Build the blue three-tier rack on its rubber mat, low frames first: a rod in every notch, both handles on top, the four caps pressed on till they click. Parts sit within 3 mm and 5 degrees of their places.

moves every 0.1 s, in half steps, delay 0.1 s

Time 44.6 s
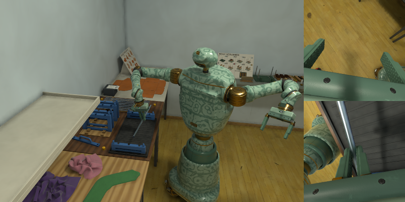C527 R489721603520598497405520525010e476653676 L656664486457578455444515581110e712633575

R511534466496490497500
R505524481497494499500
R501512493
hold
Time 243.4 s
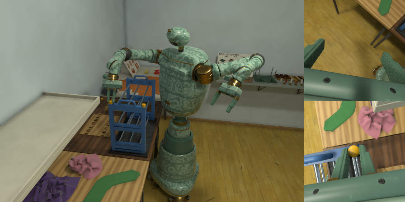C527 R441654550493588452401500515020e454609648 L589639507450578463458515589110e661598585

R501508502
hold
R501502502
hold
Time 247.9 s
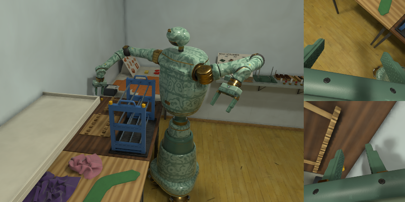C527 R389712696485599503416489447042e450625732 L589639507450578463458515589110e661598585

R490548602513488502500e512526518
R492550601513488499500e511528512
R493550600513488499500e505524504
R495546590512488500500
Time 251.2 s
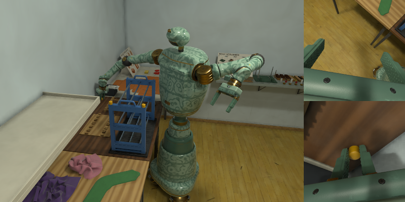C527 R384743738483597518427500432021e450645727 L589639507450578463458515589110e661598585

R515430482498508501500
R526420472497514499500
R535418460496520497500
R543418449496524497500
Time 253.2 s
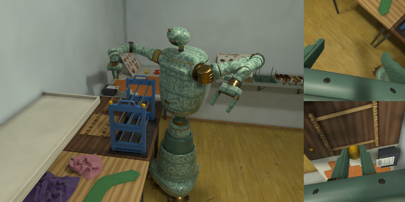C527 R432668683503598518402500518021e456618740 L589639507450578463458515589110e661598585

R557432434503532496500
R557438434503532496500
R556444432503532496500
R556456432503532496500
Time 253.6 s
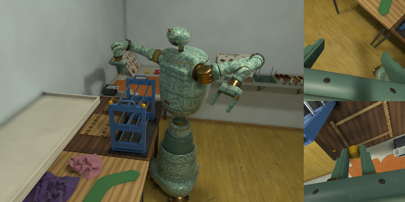C527 R443654669508598518408500540021e450611730 L589639507450578463458515589110e661598585

R555472438503530496500
R547488449503524496500
R532500464503518496500
R521508477501512497500
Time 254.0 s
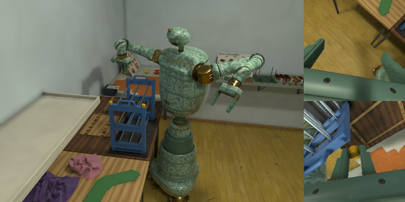C527 R454647657513597519419500558021e445608718 L589639507450578463458515589110e661598585

R509508488
R504502495
R502500499
hold
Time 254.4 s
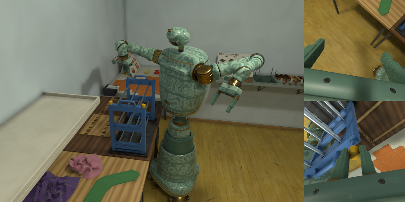C527 R457648653515597518422501562021e444609714 L589639507450578463458515589110e661598585

hold
R500502500
R500504500
R501510502
R501514502500502500500
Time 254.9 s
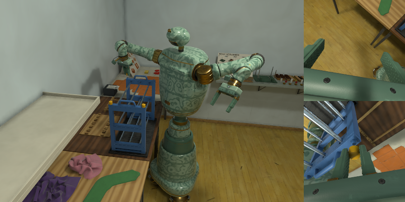C527 R457649653515597518422501562021e444610714 L589639507450578463458515589110e661598585

R500520500
R500522500
R500522500
R501520502
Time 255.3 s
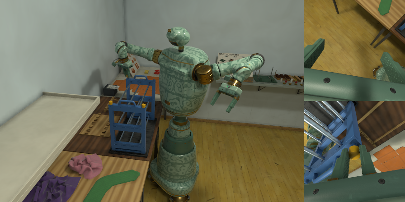C527 R457653653516597518422501563021e443612714 L589639507450578463458515589110e661598585

R501516502
R500512500
R500512500
R500512500
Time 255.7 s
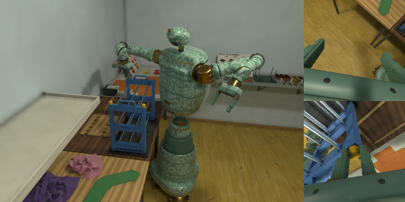C527 R457656654515597518422500563021e443614715 L589639507450578463458515589110e661598585

hold
hold
R501508502
R501504502
R501502502
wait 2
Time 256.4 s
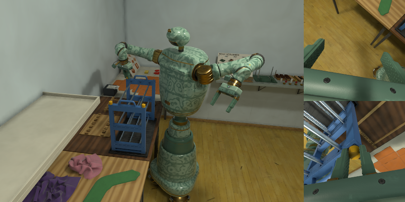C527 R457656654515597518422501563021e443614715 L589639507450578463458515589110e661598585

R500500500
R500496500
R500494500
R500492500
R500492500
hold
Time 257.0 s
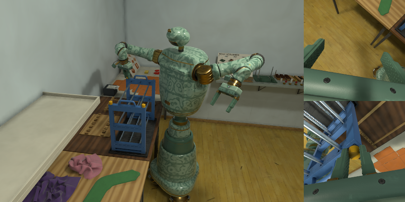C527 R457655653515597518422500563021e443613715 L589639507450578463458515589110e661598585

hold
hold
R500504500
R500508500
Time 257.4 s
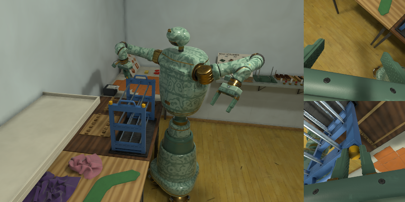C527 R457655653515597518422500563021e443613715 L589639507450578463458515589110e661598585

R500506500500500500500
hold
hold
R501502502
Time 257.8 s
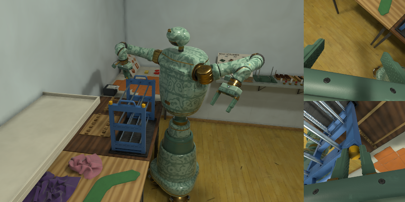C527 R457656653515597518422500563021e443614715 L589639507450578463458515589110e661598585

R501502502500500500521
hold
hold
hold
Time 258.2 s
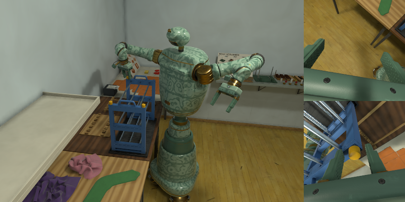C527 R457656653515597518422501563042e443614715 L589639507450578463458515589110e661598585

hold
R500494500
R499484498
R498470497
R498456497
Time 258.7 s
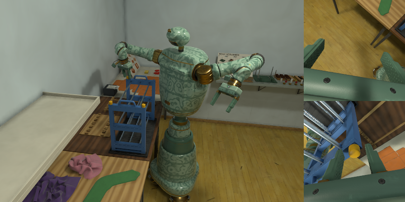C527 R457654653515597518422501563042e443613715 L589639507450578463458515589110e661598585

R498450497
R498448497
R499454498
R500466500
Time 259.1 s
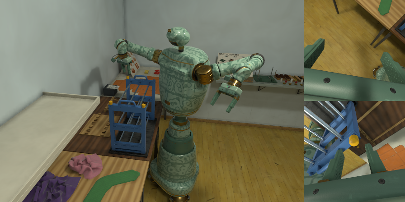C527 R456643652515597518422501563042e444607713 L589639507450578463458515589110e661598585

R500480500
hold
hold
hold
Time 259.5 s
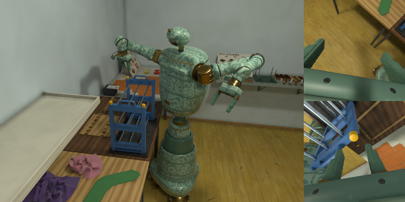C527 R456640652515597518422501563042e444604712 L589639507450578463458515589110e661598585

B498501496
B492504485
B485507470
B478511457
B472515445
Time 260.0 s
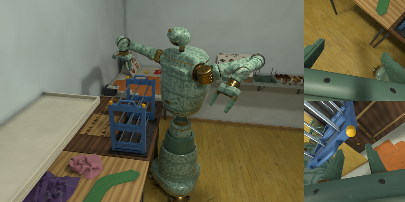C527 R460640658516597518425501566042e451604718 L586639506448578465462515591110e662598581

B467518436
B464519429
B463520427
B464520428
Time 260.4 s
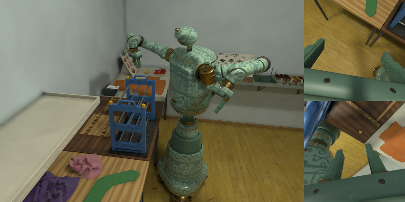C527 R479640678519597514439501579042e481604740 L575639506443578476480515597110e663598566

B465519430
B469516438
B474513449
B480510462
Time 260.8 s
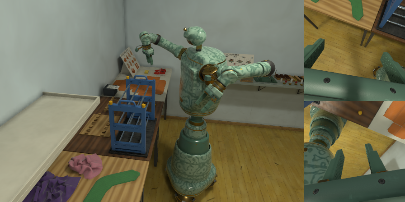C527 R503640696521597510456501590042e516604756 L562639508439578487499515599110e660598549

B488506477
hold
hold
hold
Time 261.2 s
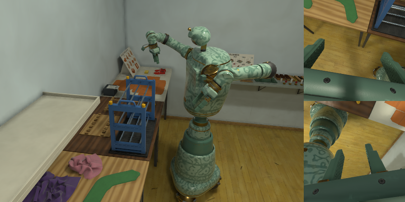C527 R513640702522597508463501593042e531604760 L558639510438578492507515599110e658598543

hold
hold
R501512502498496501500
R500528504497492502500
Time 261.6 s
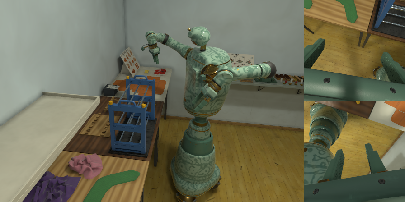C527 R512640702522597508463501593042e531604760 L558639510438578492507515599110e658598543

R499550507495486503500
R500570509493480504500
R500592512493474504500
R499604514491468505500
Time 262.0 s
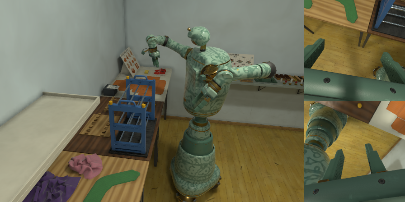C527 R512650703520598507454503589042e532610763 L557639510438578492507515599110e658598543

R499608514490468508500
R499608514490470508500
R499610514492468507500
R499608514493468508500
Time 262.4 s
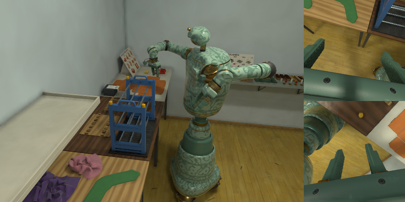C527 R511674706514599505434505575042e536621768 L557639510438578492507515599110e658598543

R499610514493470508500
R501610513493472508500
R498608513495470507500
R498610513495470507500
